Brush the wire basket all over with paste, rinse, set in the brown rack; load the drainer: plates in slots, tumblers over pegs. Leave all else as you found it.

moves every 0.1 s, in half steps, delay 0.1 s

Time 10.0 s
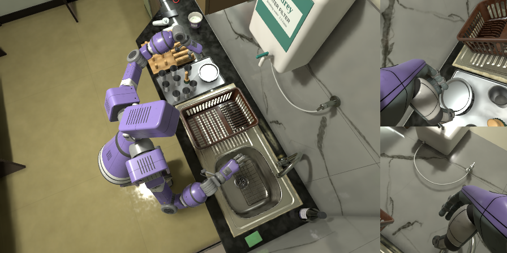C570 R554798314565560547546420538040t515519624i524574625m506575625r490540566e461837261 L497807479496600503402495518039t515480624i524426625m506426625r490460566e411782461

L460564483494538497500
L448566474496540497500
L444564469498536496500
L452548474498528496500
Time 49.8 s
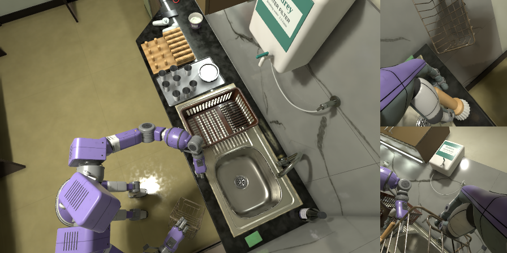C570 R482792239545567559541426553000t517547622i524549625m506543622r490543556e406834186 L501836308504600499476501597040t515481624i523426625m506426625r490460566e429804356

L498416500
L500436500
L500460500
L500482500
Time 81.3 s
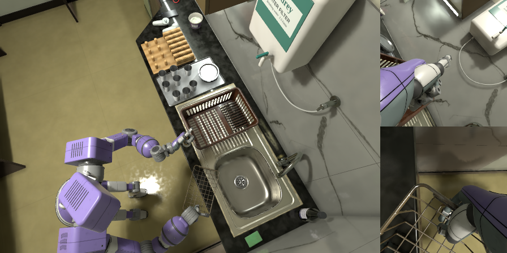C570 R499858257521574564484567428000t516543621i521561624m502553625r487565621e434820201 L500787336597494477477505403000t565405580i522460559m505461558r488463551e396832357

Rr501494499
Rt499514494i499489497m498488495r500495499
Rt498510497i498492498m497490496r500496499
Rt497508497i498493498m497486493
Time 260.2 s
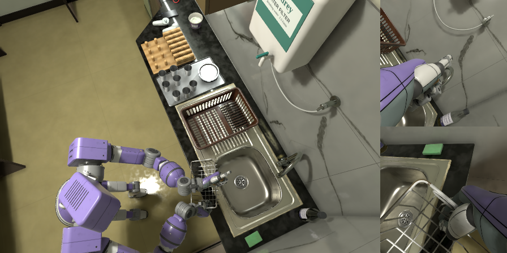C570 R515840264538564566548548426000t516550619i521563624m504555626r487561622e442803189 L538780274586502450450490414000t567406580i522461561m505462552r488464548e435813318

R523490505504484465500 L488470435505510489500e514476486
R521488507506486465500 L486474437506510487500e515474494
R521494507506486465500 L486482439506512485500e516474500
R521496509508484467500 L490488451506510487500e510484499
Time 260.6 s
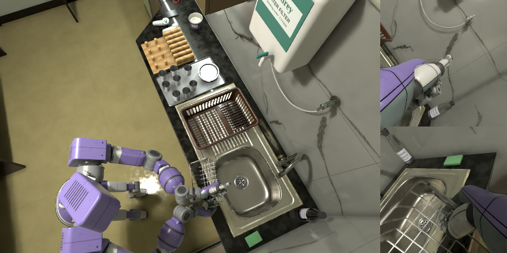C570 R521838265545552573567534434000t516550619i521563624m504555626r487561622e438806186 L535773260582496443443498418000t567406580i522461561m505462552r488464548e438808316

R521494509508484467500 L492492465505508491500e506492497
R522496511510484467500e478538505 L496498480503506496500
R520496512510486467500e470554516
R518498514512486466500t503513494m501489495e463564529
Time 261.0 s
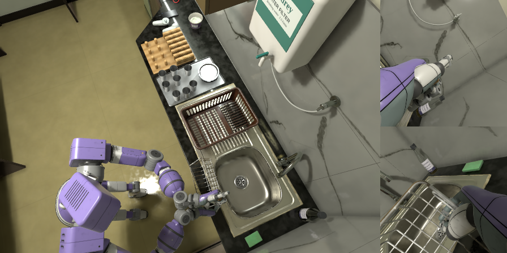C570 R525836268547536581581518444000t515550619i521563624m504555626r487561622e434813187 L534772253579493439439504421000t567406580i522461561m505462552r488464548e439807316

R518500514512486466500e460568539
R518506514514486468500e462568553
R518510514514486470500e462566569
R514510512511488476500
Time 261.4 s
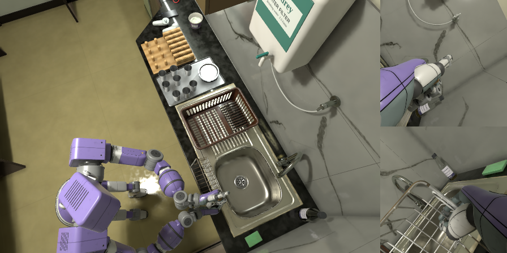C570 R529836271544518588589501455000t515550619i521563624m504555626r487561622e426827198 L534772253579493439439504421000t567406580i522461561m505462552r488464548e439807316

R507510509508492483500
hold
hold
hold
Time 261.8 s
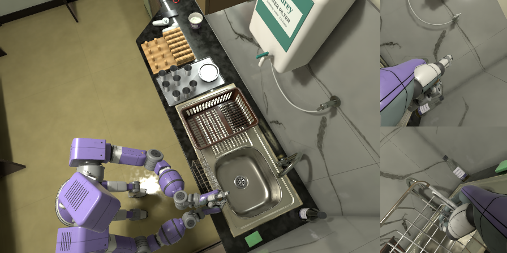C570 R531838273541510591591493460000t515550619i521563624m504555626r487561622e423831205 L534772253579493439439504421000t567406580i522461561m505462552r488464548e439807316

hold
R500512502506500503500 L498502500
R498524502511502505500 L498508500
R498526500509502505500t504514493i500486495r502493497 L500534500
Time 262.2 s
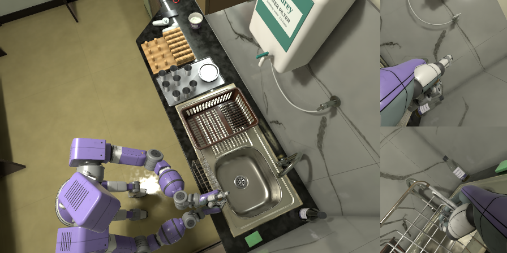C570 R531839273541507591591495459000t515550619i521563624m504555626r487561622e422833208 L533772253579493439439504421000t567406580i522461561m505462552r488464548e439807316

R500518500506500503500 L498562500
R500512498 L498584498
L498592498
L496580499500498500500e480530500
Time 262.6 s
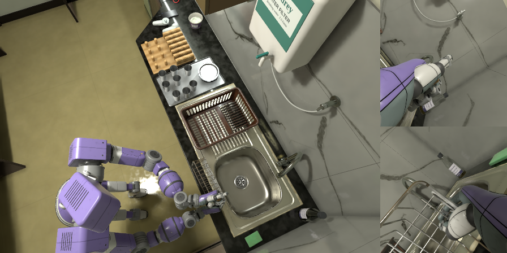C570 R531843273541505591591498459000t516550619i523563624m504555626r488562621e421834210 L533786253579493439439504421000t567406580i522461561m505462552r488464548e434815316

L496562499e486520500
L498540500e490512499
R500500500 L498522498
hold
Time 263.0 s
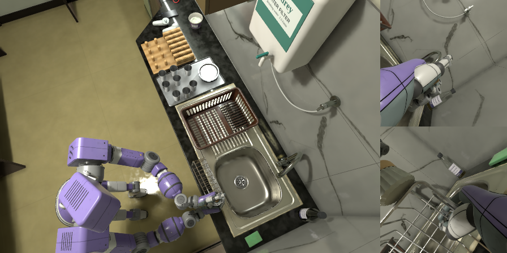C570 R531843273541505591591498459000t516550619i523563624m504555626r488562621e421834210 L532797253579493440440505420000t567406579i522461561m505462552r488464548e432817316

L502514500
hold
hold
L492512513
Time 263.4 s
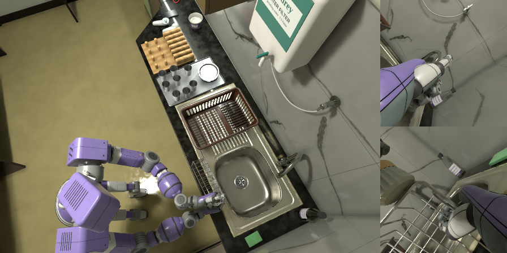C570 R530843273541505591591498459000t516550619i523563624m504555626r488562621e421834210 L532797253579494439439505421000t567406579i522461561m505462552r488464548e432817316

L483512524
L479512539
L476512551
L475512556
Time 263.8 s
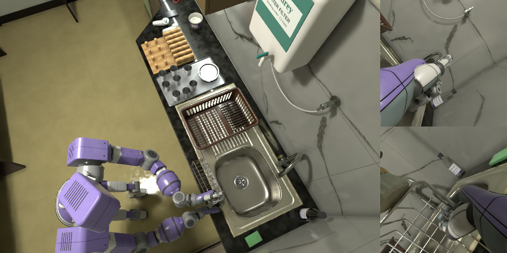C570 R530843273541505591591498459000t516550619i523563624m504555626r488562621e421834210 L529797258579494439439505421000t567406579i522461561m505462553r488464549e429821323

Rt504514493m500488494r501494498 L476512553
L477512555e477512555
L477512555e477510557
Rt505514493m502490495 L476512553
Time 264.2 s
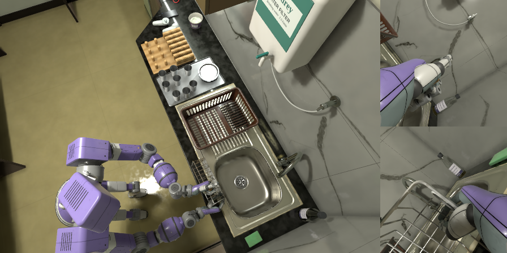C570 R530843273541505591591498459000t516550619i522563624m502555626r488562622e421834210 L524797269579493439440505420000t567406579i522461561m505462553r488464549e425823334

L477512555
L477512555
Rm501488494 L476512553
L474512554
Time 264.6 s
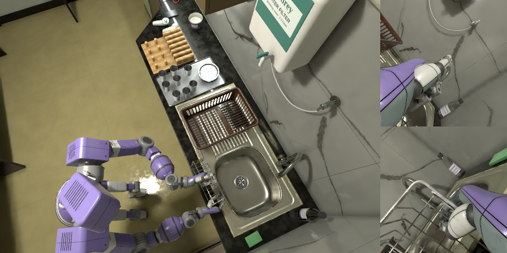C570 R530843273541505591591498459000t517550619i523563624m504555626r488562622e421834210 L519797280579493439440505420000t567406579i522461561m505462553r488464549e420824344

L474512554
L476512553
L476512553
L476512553e464492551
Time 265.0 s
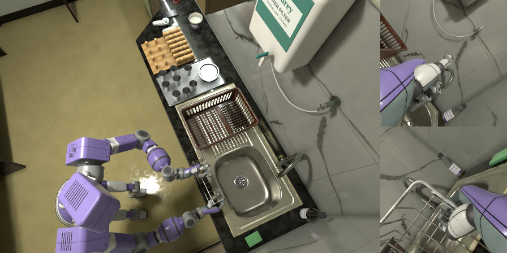C570 R530843273541505591591498459000t516550619i523563624m504555626r488562622e421834210 L514797291579493439440505420000t567406579i522461561m505462553r488464549e414823354

L476512551
L480512547
L486512532
L500512500
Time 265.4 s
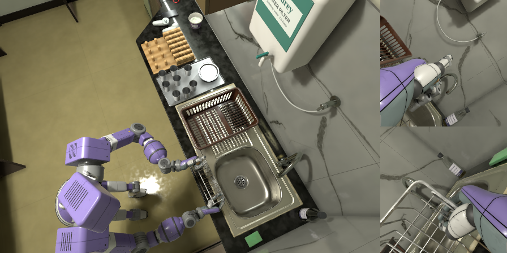C570 R530843273541505591591498459000t516550619i523563624m504555626r488562622e421834210 L509797300579493439440505420000t567406579i522461561m505462553r488464549e408821362

L515512472
L523512455
L525512444
L525512444
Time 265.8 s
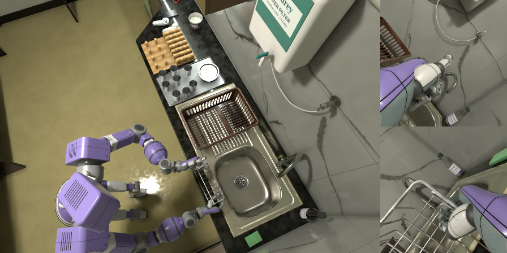C570 R530843273541505591591498459000t516550619i523563624m504555626r488562622e421834210 L512797295579495439440505420000t567406579i522461561m505462552r488464548e413822356

L523512445
Rt506514493i498486495 L516512466
L505512489
L492512519
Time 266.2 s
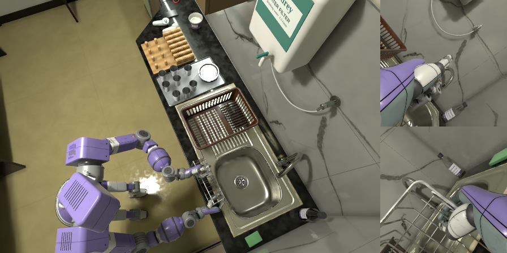C570 R530843273541505591591498459000t516550619i522563624m504555626r488562622e421834210 L516797287579495439439506421000t567406579i522461561m505462552r488464548e417823350

L481512539
L476510551
L476512553
L476512553
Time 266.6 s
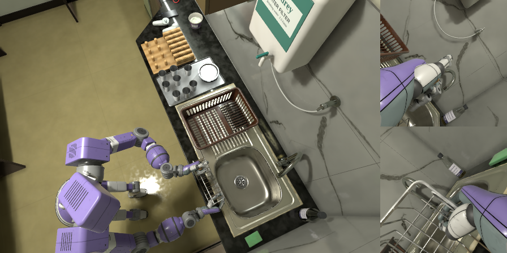C570 R530843273541505591591498459000t517550619i522563624m504555626r488562622e421834210 L512797295579494439439505421000t567406579i522461561m505462553r488464549e411823358

L478512547
L486512530
hold
hold
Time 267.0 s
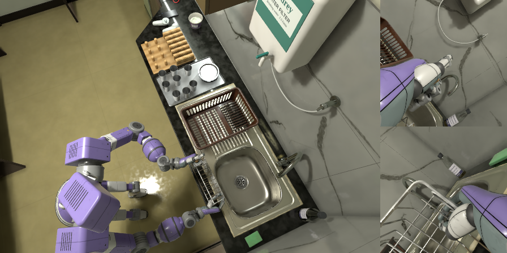C570 R530843273541505591591497459000t516550619i522563624m504555626r488562622e421834210 L508797302579493439439504421000t567406579i522461561m505462553r488464549e407821363

hold
L507512489
L515512472e517506478
L519512457
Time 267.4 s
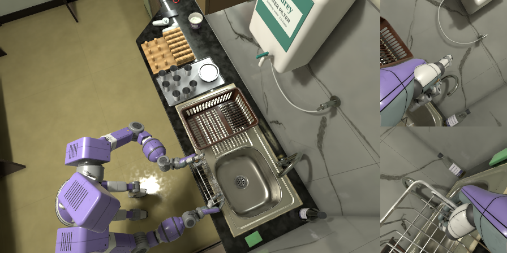C570 R530843273541505591591498459000t517550619i522563624m504555626r488562622e421834210 L509797301580493440440505420000t567406579i522461561m505462553r488464548e409821361

L524512449
L525512444
Rt507515492 L525512444
L525512442
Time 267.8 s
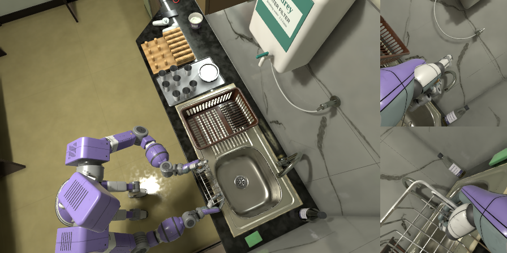C570 R530843273541505591591498459000t517550619i522563624m504555626r488562622e421834210 L514797291579495439440506421000t567406579i522461561m505462552r488464548e416823352

L525512442
L527512442
L525512444
L525512442
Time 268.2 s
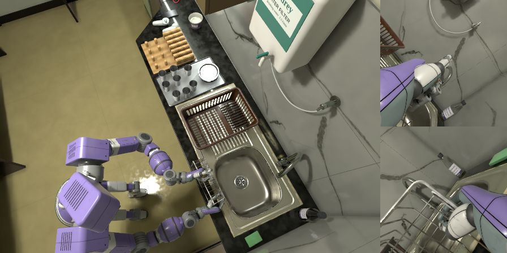C570 R530843273541505591591497459000t517550619i522563624m504555626r488562622e421834210 L519797280579496439439506421000t567406579i522461561m505462552r488464548e422823342

L525512442
L525512444e521500445
L525512444
L525512444
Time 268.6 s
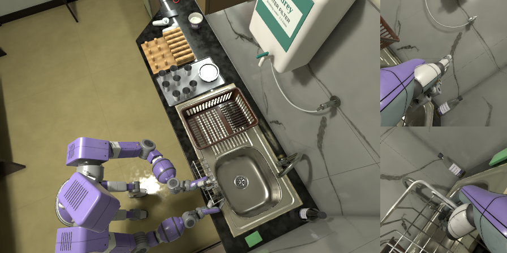C570 R530843273541505591591497459000t517550619i522563624m504555626r488562622e421834210 L524797269579496439439506421000t567406579i522461561m505462552r488464548e427822332

L525512444
L525512442
L525512444
L519512459
